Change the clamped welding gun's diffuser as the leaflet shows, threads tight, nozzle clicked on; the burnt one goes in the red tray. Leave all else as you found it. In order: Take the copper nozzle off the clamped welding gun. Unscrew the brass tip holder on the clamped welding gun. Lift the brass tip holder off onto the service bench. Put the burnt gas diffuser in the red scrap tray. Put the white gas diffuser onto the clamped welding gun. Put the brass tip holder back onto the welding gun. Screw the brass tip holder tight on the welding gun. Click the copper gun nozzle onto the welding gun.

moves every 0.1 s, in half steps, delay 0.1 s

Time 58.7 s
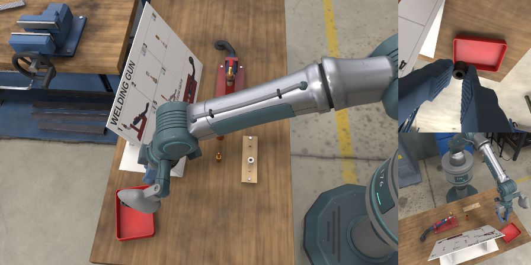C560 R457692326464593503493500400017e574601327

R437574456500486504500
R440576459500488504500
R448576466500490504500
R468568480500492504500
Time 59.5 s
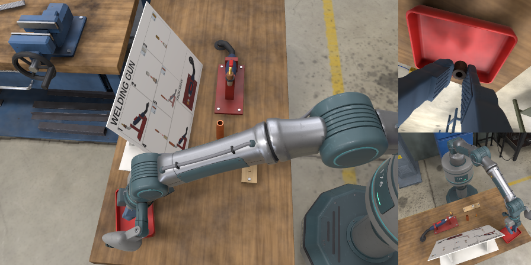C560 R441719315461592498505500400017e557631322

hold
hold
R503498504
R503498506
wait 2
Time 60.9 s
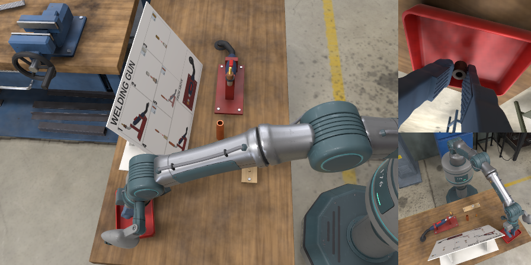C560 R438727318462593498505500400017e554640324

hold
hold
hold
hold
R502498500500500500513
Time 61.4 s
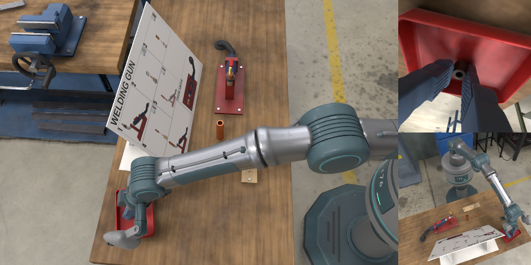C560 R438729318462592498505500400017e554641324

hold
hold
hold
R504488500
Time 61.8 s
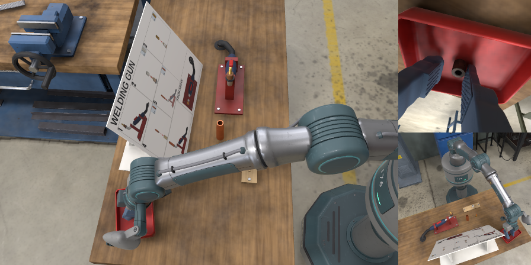C560 R438729318462593498505500400030e554641324

R504472497
R515450496500498500500
R530432500502492498500
R561438509507480493500
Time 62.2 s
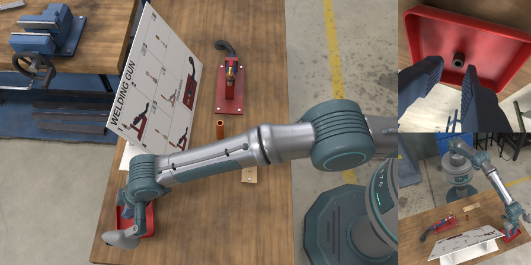C560 R438724317462593498505500400030e555637323

R597464518511468489500
R620488524514458486500
R628494525516456484500
R627496529516456484500
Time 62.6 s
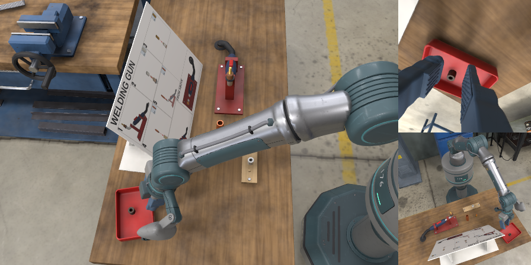C560 R459716320469595498530508405030e564615325

R627496531516456484500
R624498539514454484500
R621496547512454483500
R616496556508454483500
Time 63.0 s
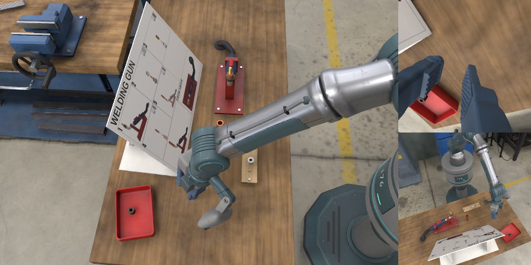C560 R485716327479598500560513421030e576599327

R611496564506454483500
R609498569504454482500
R608496571504454482500
R604496571504456484500
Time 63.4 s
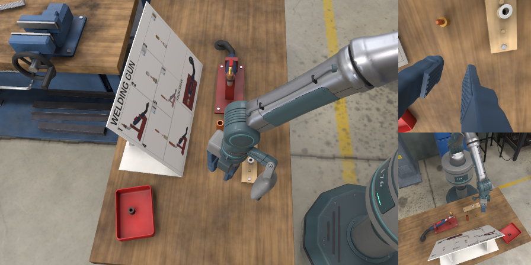C560 R508715340490599499584508446030e586589334

R599498566504458484500
R576508551504466486500
R543526529503482492500
R517530512502494496500
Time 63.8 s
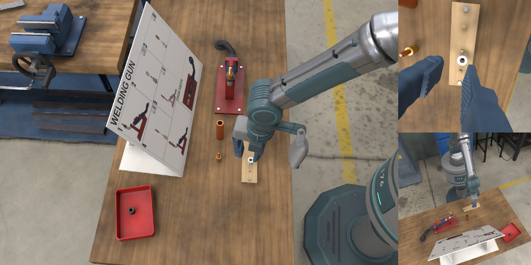C560 R526716352499600499596501471030e593583340

R506518503
hold
R502496500500500500500
hold
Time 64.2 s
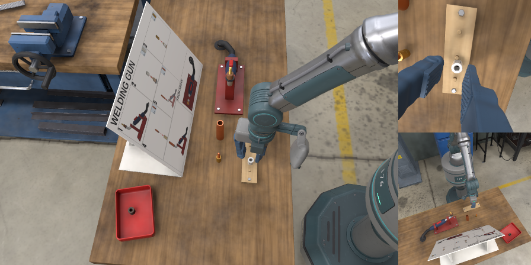C560 R527720353500600500596500472030e591585341

hold
R500514498
R502530496500498500500
R500536496
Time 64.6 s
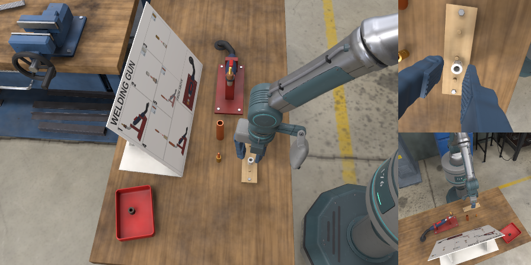C560 R527722353500600500596500472030e591585341

R500530498
R498522500
R498516502
hold
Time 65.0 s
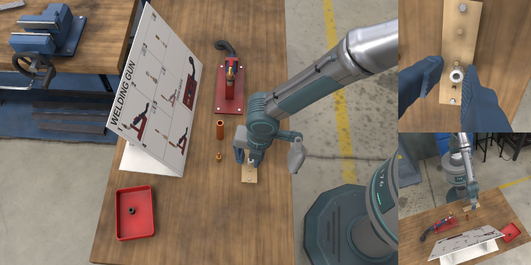C560 R527728352500600500596500473030e587589341

R500500500
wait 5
R500498498
hold
hold
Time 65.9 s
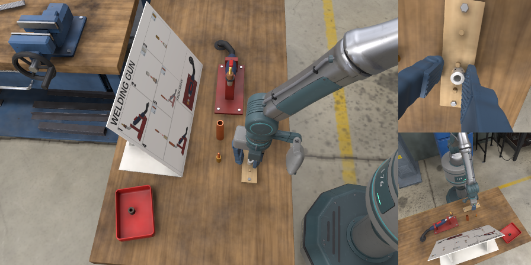C560 R526729353500600500596500473030e586590341

R502498498
hold
R502498498500500500484
R502498500
hold
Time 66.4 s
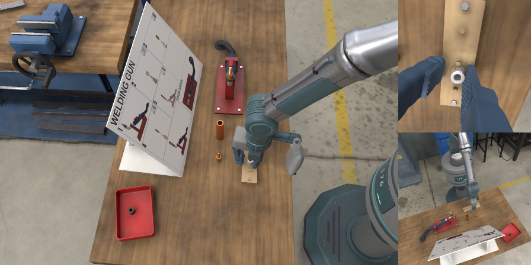C560 R526729352500600500596500473020e586590341

hold
R502484500
R502460500
R502430500
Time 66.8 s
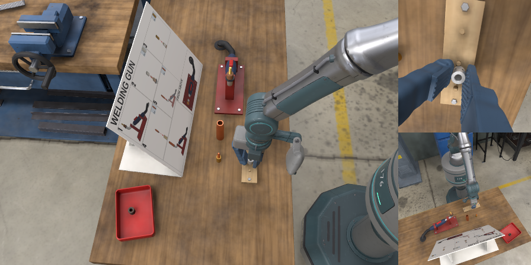C560 R526727352500600500596500473017e586589341

R502406500
R501392508
R498390520500498498500
R492394533500496498500
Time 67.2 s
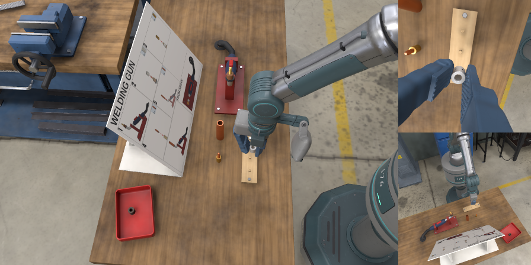C560 R526707353500600500596500473017e596581340

R489400543500494500500
R487406555500494500500
R486412567500494500500
R482426580500494498500
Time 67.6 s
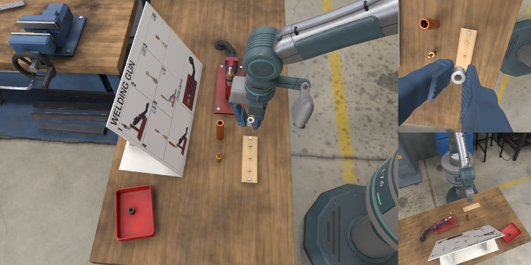C560 R523687363500600500597500477017e604577341

R479444592500492500500
R476466600502492500500
R475482606502494500500
R476490604502494500500
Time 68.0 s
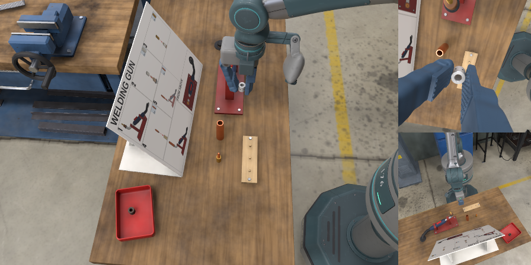C560 R519677380500600499598500482017e603579348

R476494600502494500500
R483504578
R491520545502498502500
R496522518
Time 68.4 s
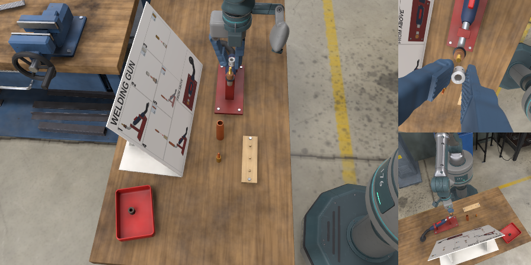C560 R514677402501600499599499486017e596586359

R500510504
R502500498
hold
hold
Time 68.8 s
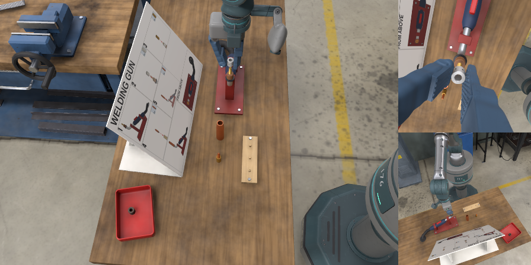C560 R514680403500600500599500486017e595587360

hold
hold
R500498496
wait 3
R502504496
R502512496
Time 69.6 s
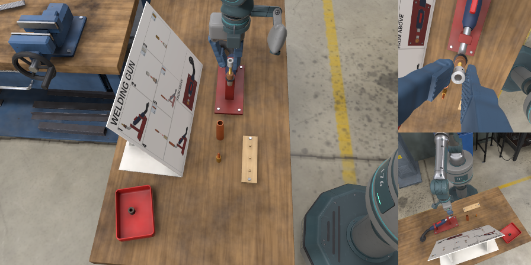C560 R514680403500600500599500486017e595587360

R502514496
R502512498
R502514498
R502518498
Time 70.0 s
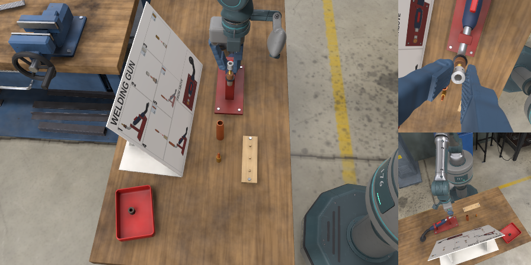C560 R514683403500600500599500486017e594588360

R502520498
R502520498
R502512498
hold
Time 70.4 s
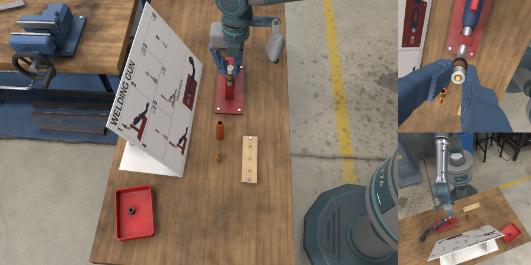C560 R514688403500600500599500486017e593589361

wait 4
R502496500
hold
hold
R502496500500500500511
hold
hold
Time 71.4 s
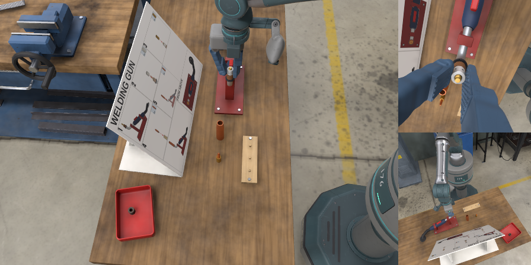C560 R514688403500600500599500486017e593589361

hold
hold
hold
R504488497
R509472495
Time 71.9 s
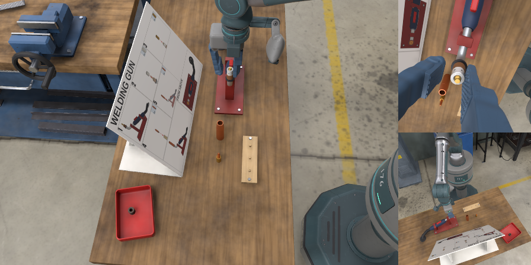C560 R514688403500600500599500486028e593589361

R506458481500496500500
R499456458500488500500
R486468428502478500500
R479484405502470500500
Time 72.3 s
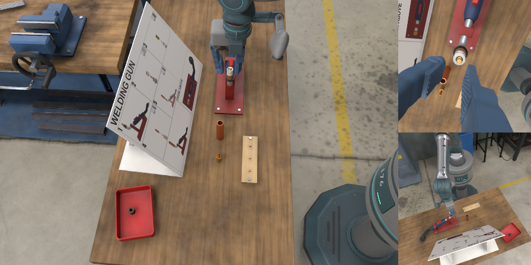C560 R514681399500600500599500490028e595586358

R478504395500468500500
R478520397498466500500
R479538405498464500500
R482558415500462500500
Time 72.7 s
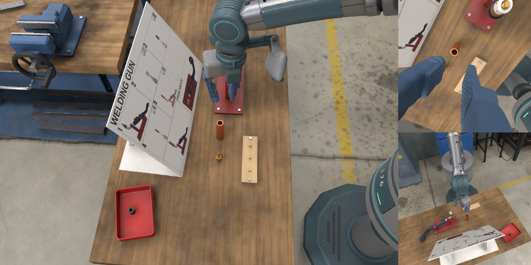C560 R509683376500600500599500516028e595584349

R484576428500464500500
R487586440498466500500
R491592455498470500500
R494592467500478502500
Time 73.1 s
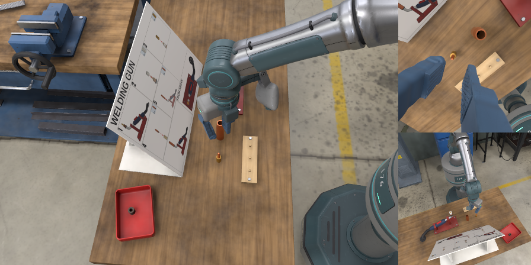C560 R505699362501600500591499541028e588588344

R497582477500486502500
R499564490
R502540498500498502500
R504516500
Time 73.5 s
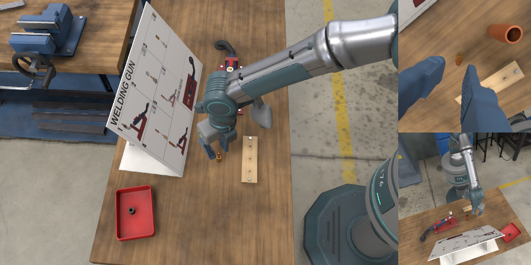C560 R504716358501600500587499549028e581595343

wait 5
R502498500
hold
hold
R500522502
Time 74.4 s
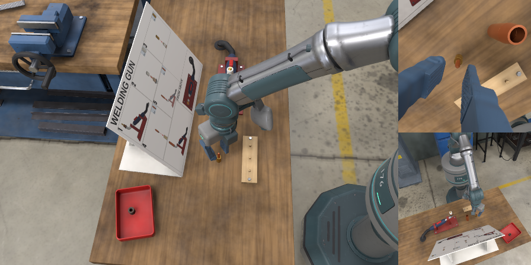C560 R504717358500600500587500550028e580595343

R500546502
R500558502
R500552502
R498538500
